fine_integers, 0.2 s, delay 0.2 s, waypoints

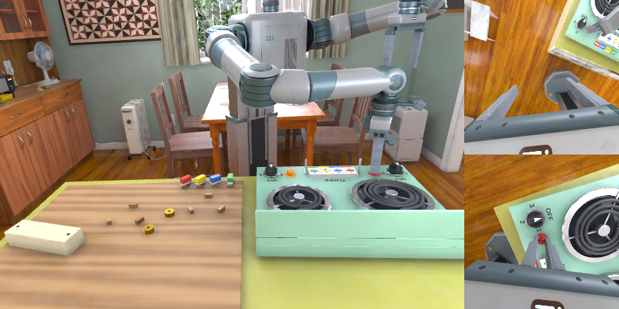R 625 -15 82, 1 0 -100, 56 -83 0, 19. L 458 263 329, 0 0 -100, 0 -100 0, 128. Base. Camera 1165 -752 507, -82 40 -40, 46 89 -5
62475,-1498,8172,-30017,-9216,-123,1892,45786,26339,32928,31410,1,-8,12800,0,0,0

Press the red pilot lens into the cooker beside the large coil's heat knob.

62475,-1498,6172,-30069,-9232,-10,11,45943,26311,32946,31421,-3,-14,12800,24,-60,5
